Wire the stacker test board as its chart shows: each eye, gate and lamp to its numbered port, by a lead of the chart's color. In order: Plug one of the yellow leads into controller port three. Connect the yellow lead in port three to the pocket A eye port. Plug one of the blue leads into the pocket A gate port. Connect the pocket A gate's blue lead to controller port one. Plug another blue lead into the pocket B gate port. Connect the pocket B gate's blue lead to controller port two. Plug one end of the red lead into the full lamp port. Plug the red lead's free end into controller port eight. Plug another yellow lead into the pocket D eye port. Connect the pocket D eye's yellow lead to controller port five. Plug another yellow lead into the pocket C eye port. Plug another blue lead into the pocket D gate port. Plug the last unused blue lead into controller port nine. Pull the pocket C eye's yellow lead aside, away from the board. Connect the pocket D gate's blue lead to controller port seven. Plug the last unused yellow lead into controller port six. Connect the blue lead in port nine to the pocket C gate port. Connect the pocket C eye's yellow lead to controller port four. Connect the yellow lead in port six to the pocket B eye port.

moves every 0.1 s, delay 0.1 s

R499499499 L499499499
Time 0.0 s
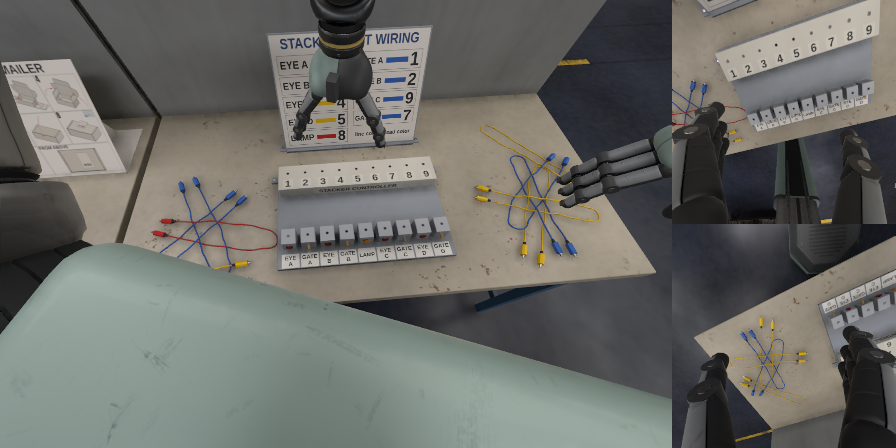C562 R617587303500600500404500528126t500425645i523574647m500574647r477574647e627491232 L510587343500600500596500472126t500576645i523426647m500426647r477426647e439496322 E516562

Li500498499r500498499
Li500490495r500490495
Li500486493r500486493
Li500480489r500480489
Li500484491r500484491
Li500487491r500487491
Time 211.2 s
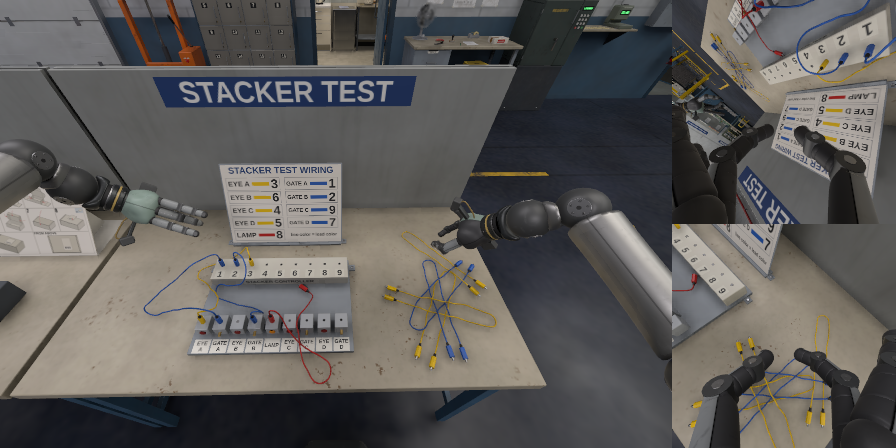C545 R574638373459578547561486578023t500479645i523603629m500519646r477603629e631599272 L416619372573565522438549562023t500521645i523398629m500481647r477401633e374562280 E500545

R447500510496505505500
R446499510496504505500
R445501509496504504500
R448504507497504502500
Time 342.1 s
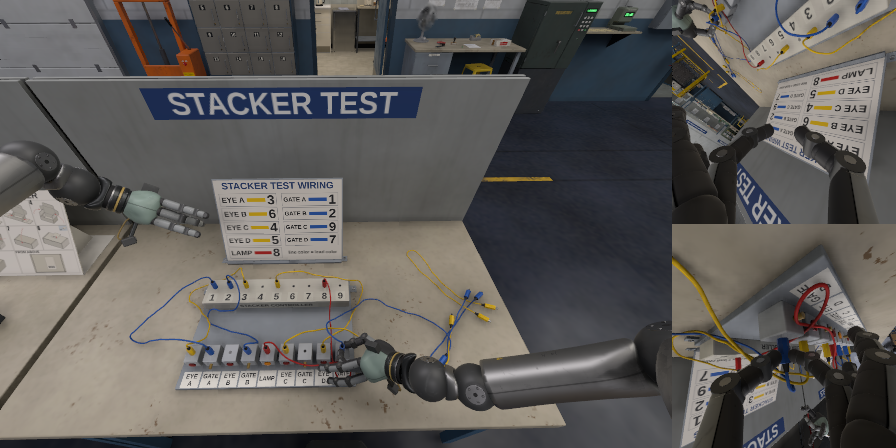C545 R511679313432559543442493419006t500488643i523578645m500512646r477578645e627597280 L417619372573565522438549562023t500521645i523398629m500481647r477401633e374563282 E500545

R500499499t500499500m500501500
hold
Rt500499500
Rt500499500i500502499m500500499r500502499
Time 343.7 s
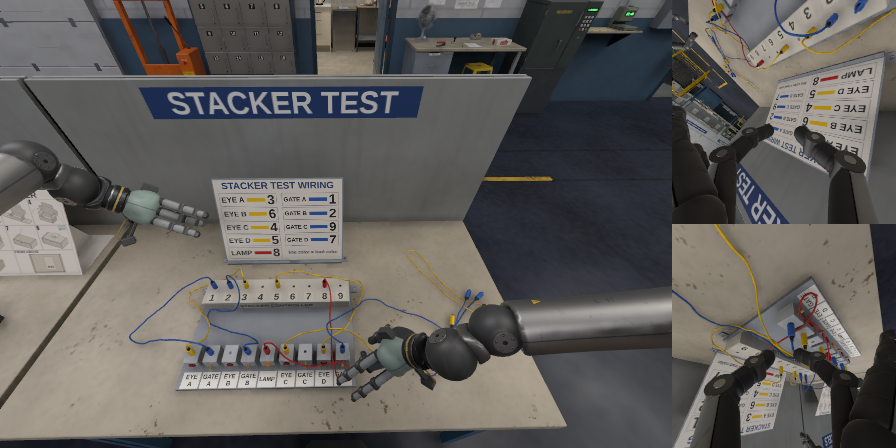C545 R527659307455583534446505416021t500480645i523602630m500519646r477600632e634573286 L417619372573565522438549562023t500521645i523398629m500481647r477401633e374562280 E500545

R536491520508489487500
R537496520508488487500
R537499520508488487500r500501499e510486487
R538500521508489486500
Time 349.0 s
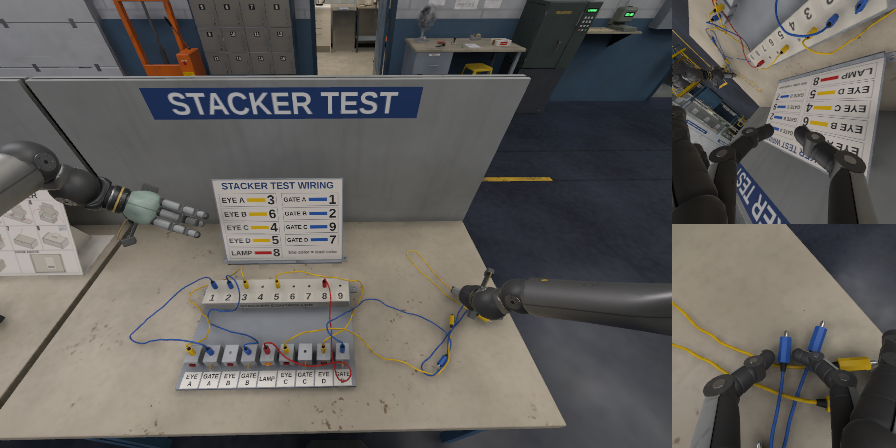C545 R613694360524581554590503456019t500480645i523602629m500517646r477602629e634577285 L417619372573565522438549562023t500521645i523398629m500481647r477401633e374563281 E500545

Rt500501500m500500501
Rt500505500m500496501
hold
Rt500505500m500496500r500501500
Rt500505500m500495500
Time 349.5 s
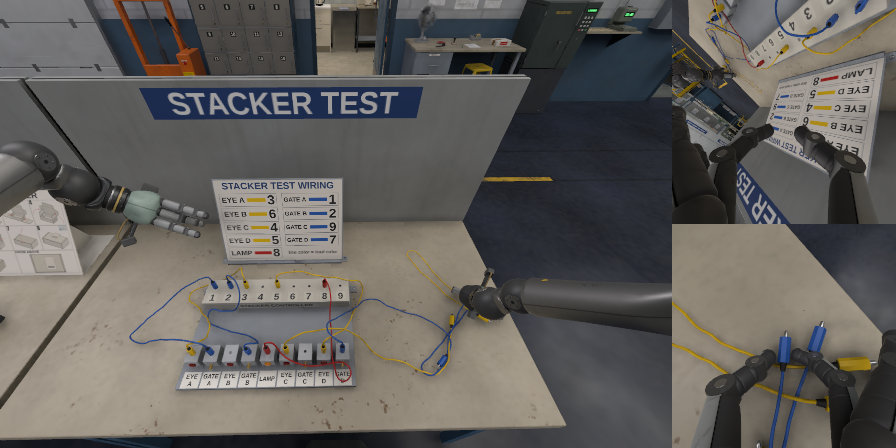C545 R613694360524581554590503456015t500482645i523602629m500516647r477602629e634577285 L417619372573565522438549562023t500521645i523398629m500481647r477401633e374563281 E500545

Rt500505500m500495500
Rt500501500m500499500
Rt500507497i500498502m500489496r500499501
Rt500513494i500495504m500480491r500496503
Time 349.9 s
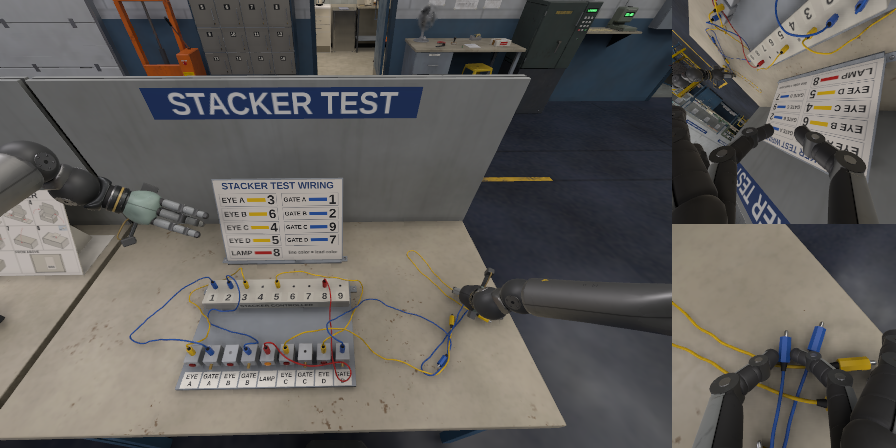C545 R613694360524581554590503456012t500485645i523602629m500515647r477602630e634577285 L417619372573565522438549562023t500521645i523398629m500481647r477401633e374563281 E500545

Rt500516492i500494505m500475487r500493506
Ri500494505
Rt500516493i500494505m500476488r500494505
Ri500493505r500492506
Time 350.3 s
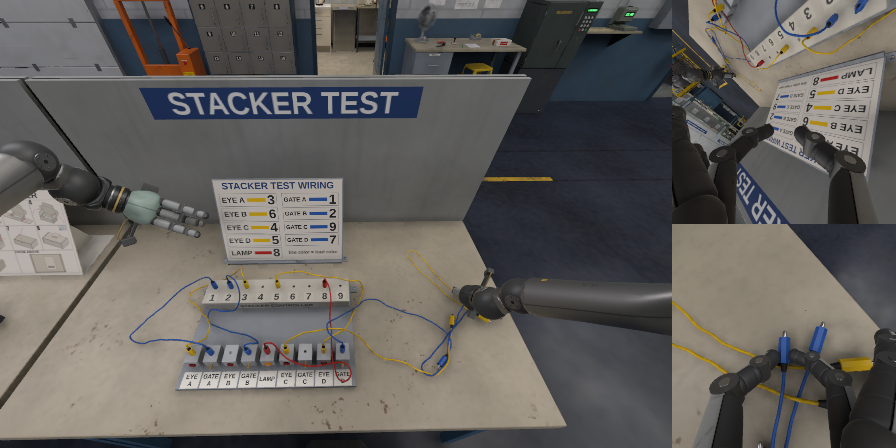C545 R612695360524581554590503456008t500487644i523596634m500512646r477601631e634577285 L417619372573565522438549562023t500521645i523398629m500481647r477401633e374562281 E500545

Ri500493505r500491507
Ri500493504r500490508
Ri500493504r500490508
Ri500493504
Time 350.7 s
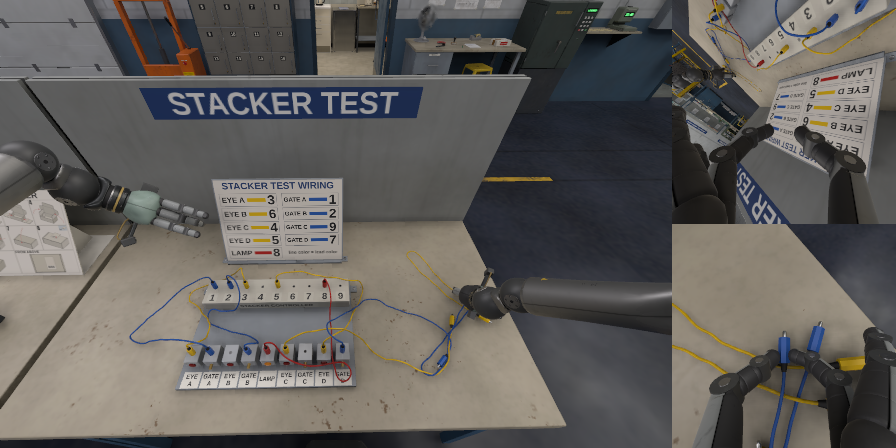C545 R613694360525581553590502456008t500487644i523590639m500512646r477598633e633577285 L417619372573565522438549562023t500521645i523398629m500481647r477401633e374563281 E500545

R498497499501500503500i500493504
R495485500502501505500i500493504
R488476501502504509500
R481473499502506513500t500513495m500480491
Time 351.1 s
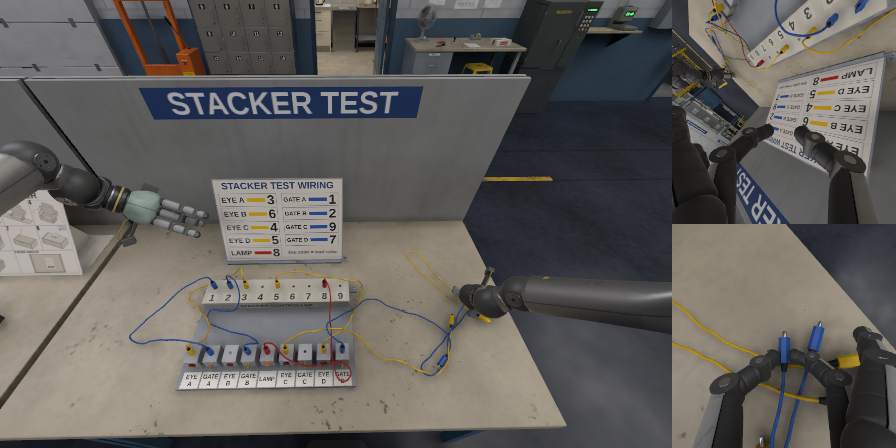C545 R611692360523581554589504455008t500487644i523582644m500512646r477592638e634575284 L417620372573565522438549562023t500521645i523398629m500481647r477401633e374562280 E500545

R474474499502507516500t500508497i500498501m500487495r500498501
R471480499501507517500t500506498m500490496
R469484500501507517500i500499500m500489496
R468486501500508517500r500498501
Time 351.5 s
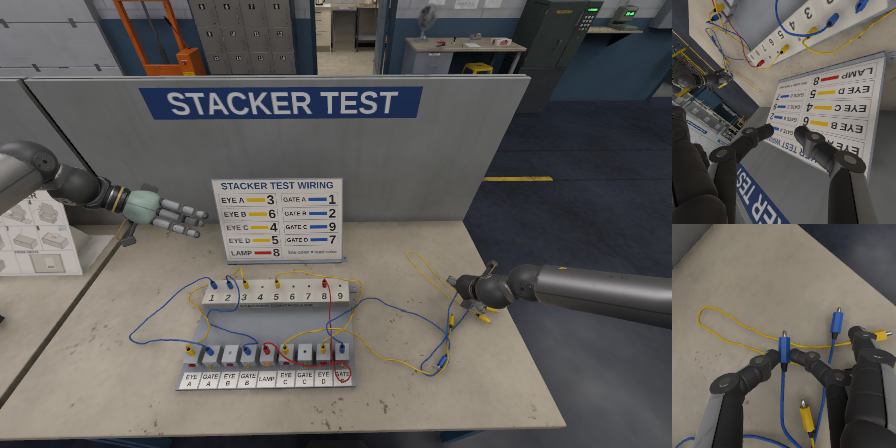C545 R601682360511584553582523447009t500486645i523578645m500513646r477588641e638571280 L416619372573565522438549562023t500521645i523398629m500481647r477401633e373562280 E500545

R468486501499508517500t500507497r500497502
R468486500499508517500
R469486500498508517500
R469486499498507516500
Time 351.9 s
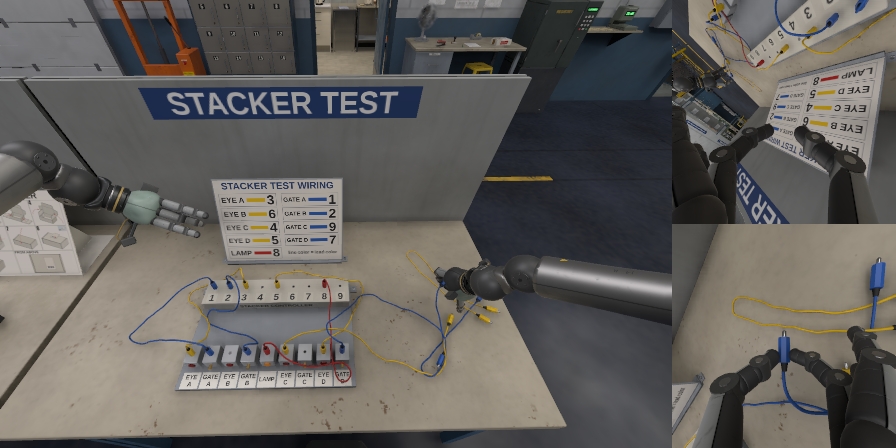C545 R585675360493585552564544436009t500486645i523578645m500513646r477585642e638571279 L417619372573565522438549562023t500521645i523398629m500481647r477401633e374562280 E500545

R469486500497507516500r500500499e496498507
R468486500496507517500
R468486501496507516500
R468486500496508516500m500488495r500496502
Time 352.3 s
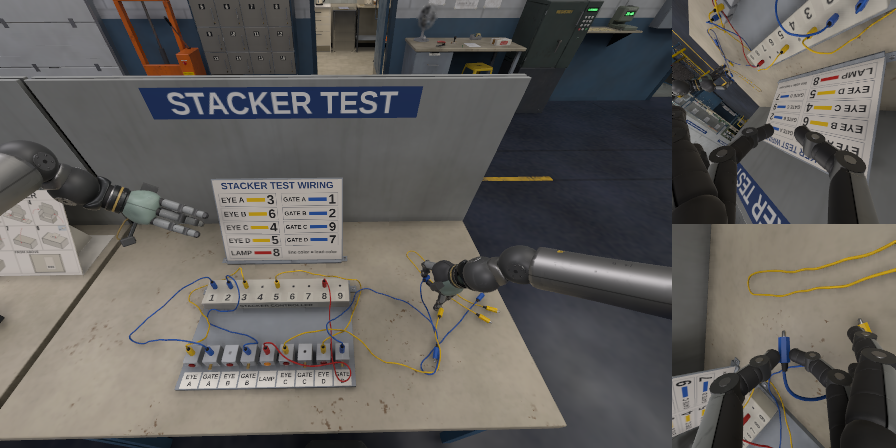C545 R572670360480585550547553429009t500486644i523578645m500513646r477584642e638570280 L417619372573565522438549562023t500521645i523398629m500481647r477401633e374562280 E500545

R468486500495508516500r500494503
R469486500494507516500
R468486500493507516500
R468485500493507516500
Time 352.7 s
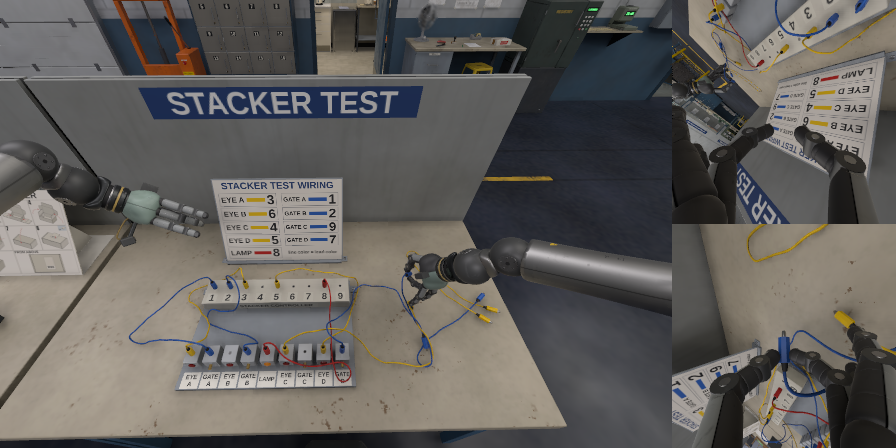C545 R556663361464581546522555419009t500486644i523578645m500513646r477580644e636572283 L417619372573565522438549562023t500521645i523398629m500481647r477401633e374562280 E500545

R469486500493506515500
R469487500492506515500
R468487501492507515500e491502511
R469488501491506515500
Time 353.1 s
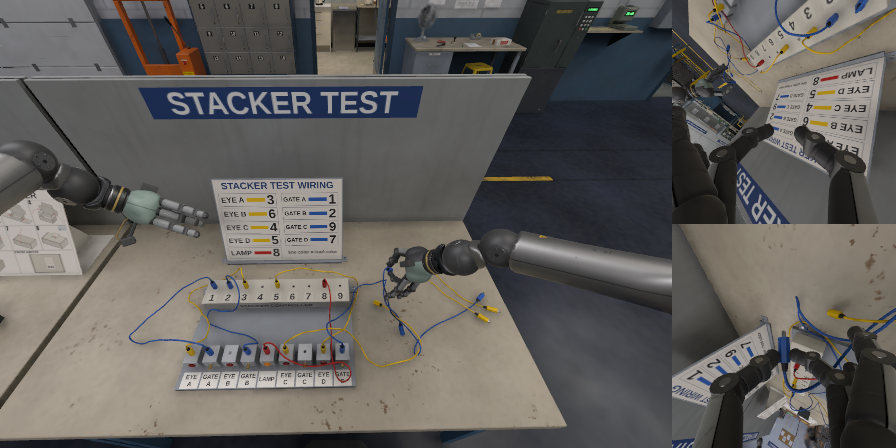C545 R543658361452578541504549413009t500486644i523578645m500513646r477579645e633573286 L417619372573565522438549562023t500521645i523398629m500481647r477401633e374562280 E500545

R467488501491506515500
R467492500490506514500
R467495500490506514500
R467498500489505514500
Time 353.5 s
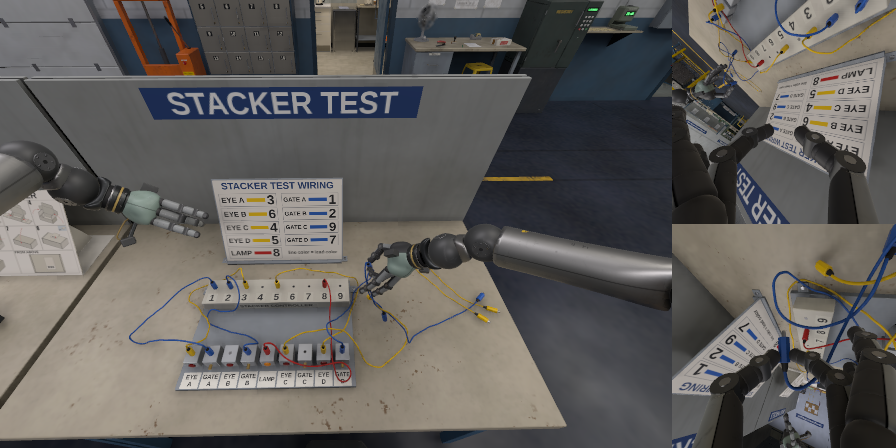C545 R529654361439571535486535407009t500486644i523578645m500513646r477579645e629576290 L417619372573565522438549562023t500521645i523398629m500481647r477401633e374562280 E500545

R468504499489505514500
R472512500489504513500
R479523500489504512500
R489533499490504510500
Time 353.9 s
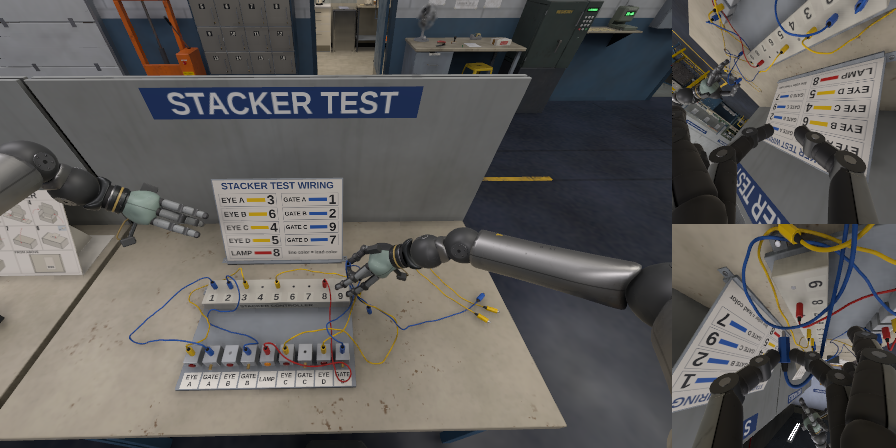C545 R513657362427562528473511404009t500486644i523578645m500513646r477579645e620586295 L417619372573565522438549562023t500521645i523398629m500481647r477401633e374562280 E500545

R496536498493502508500
R500530498497501504500
R502519499
hold
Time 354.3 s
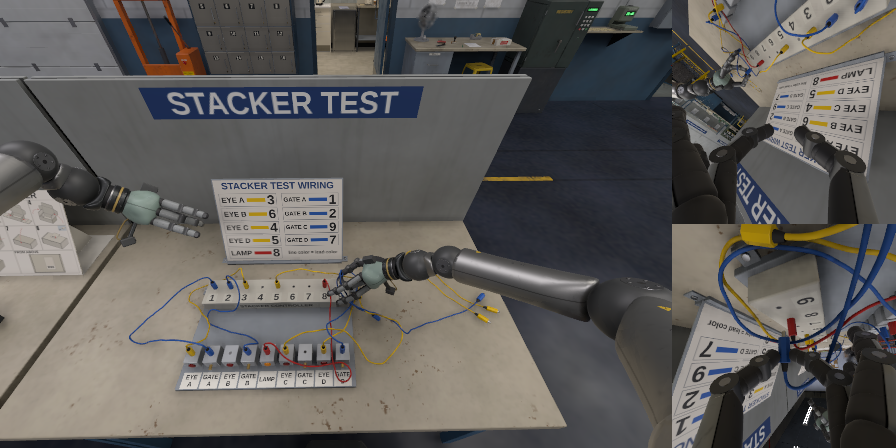C545 R511671361422558524470500405009t500486644i523578645m500513646r477579645e616594294 L417619371573565522438549562023t500521645i523398629m500481647r477401633e374562280 E500545

hold
hold
hold
hold
